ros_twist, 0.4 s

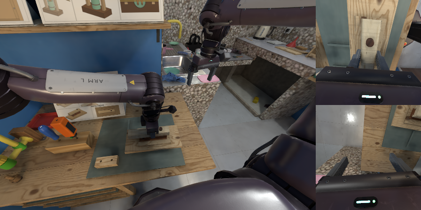R 484 -379 303, 0 0 -100, 0 100 0, 110. L 390 -98 133, 0 0 -100, -97 24 0, 37. Base. Camera 132 -31 587, 66 -24 -71, -34 -94 0

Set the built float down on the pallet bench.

right_twist: {linear: {x: 0.000, y: 0.000, z: 0.000}, angular: {x: 0.00, y: 0.00, z: 0.00}}
right_gripper: {position: 0.110}
left_twist: {linear: {x: 0.000, y: 0.000, z: 0.000}, angular: {x: 0.00, y: 0.00, z: 0.00}}
left_gripper: {position: 0.000}
cmd_vel: {linear: {x: 0.014, y: -0.012}, angular: {z: -0.028}}
